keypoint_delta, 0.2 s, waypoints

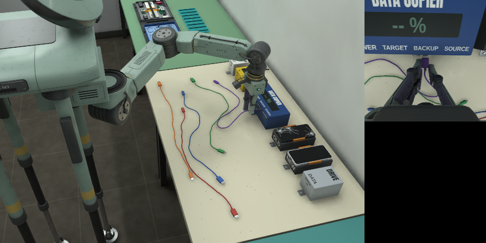R 270 917 1132, 0 100 0, 25 0 -97, 15. Base. Camera 972, 0 66 75, 100 0 0

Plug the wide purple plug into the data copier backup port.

R505499501504501486496501514 B500500500
